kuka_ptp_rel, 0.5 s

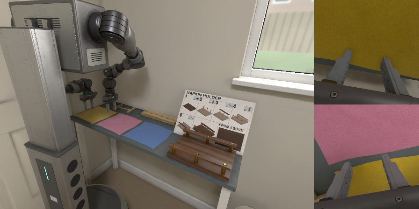R joints 66 -7 -114 78 -65 -19 98, 391 23 68, 0 0 -100, -98 22 0, 50. L joints 1 -1 3 96 -7 -97 81, 416 262 36, 0 0 -100, -98 22 0, 50. Torso joints 933. Base. Camera -560 -684 576, 88 31 -37, 35 -94 3

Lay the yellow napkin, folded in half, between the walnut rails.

R: PTP_REL {A1 -5.17, A2 -9.35, A3 -1.63, A4 -15.67, A5 2.29, A6 1.97, A7 -4.96}
L: PTP_REL {A1 0.07, A2 0.12, A3 0.13, A4 -0.72, A5 0.02, A6 0.64, A7 -0.14}
